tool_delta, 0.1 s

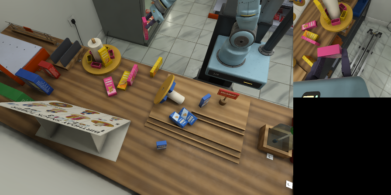R -48 583 783, -76 61 -20, -25 0 97, 43. Base. Camera 1604, -6 87 48, 100 7 0

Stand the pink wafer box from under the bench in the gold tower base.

R500501501500500500491 B500465500
